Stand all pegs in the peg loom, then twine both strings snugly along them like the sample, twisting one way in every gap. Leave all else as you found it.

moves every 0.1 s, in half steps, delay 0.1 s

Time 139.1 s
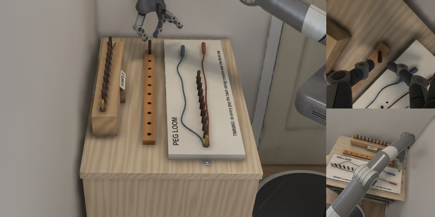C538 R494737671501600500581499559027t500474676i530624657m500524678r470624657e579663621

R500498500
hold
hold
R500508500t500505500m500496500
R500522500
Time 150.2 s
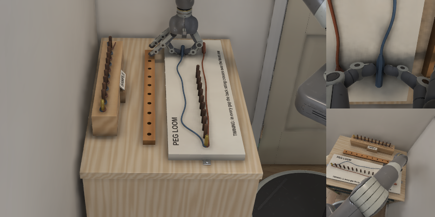C538 R526757669500600500400500506014t500479658i530622659m500516660r470625657e602638630

Rt500501498i500501499m500497498r500497503
R500500500i500498502r500494505
R500494500t500503499i500496503m500496499r500493506
R498486499i500496503m500497499r500494505
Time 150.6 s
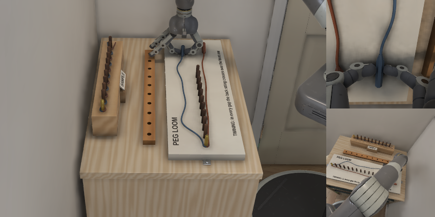C538 R526757669500600500400500506013t500479657i530619662m500515660r470620661e602638630

R499472489502500501500i500497502r500494505
R498462475504500501500
R491452453517496499500
R482448435528494498500t500502499i500503497r500500499
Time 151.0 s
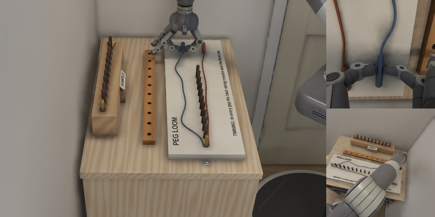C538 R526751665500600503400500506012t500480658i530612668m500515660r470615665e604635627

R477446420538492498500
R478448415544492498500
R482456411544494498500r500495503e500472411
R484466408545496499500e497484426
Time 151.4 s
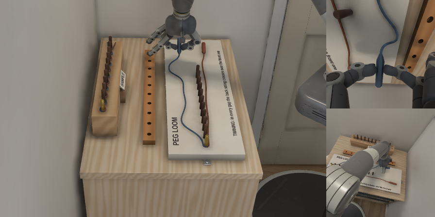C538 R521738646500594535400500500012t500480658i530609669m500515660r470614665e604624603

R487474402545498499500e488494421
R488478385540500500500
R491484372531500500500
R497492368517500499500
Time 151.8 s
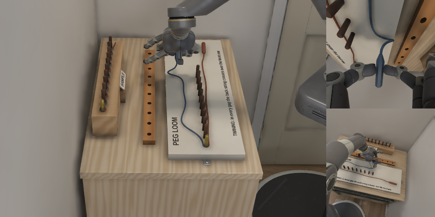C538 R518733625499582558400499499012t500480658i530609669m500515660r470609668e602623590

R500500371
R501502372501500498500
R501502372
R501500372
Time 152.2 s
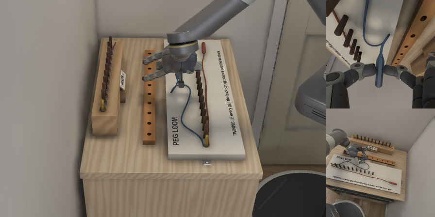C538 R518733597499579562400500499012t500480658i530609669m500515660r470609669e600625577

R503500374
R503500374
R507504377
R515508390
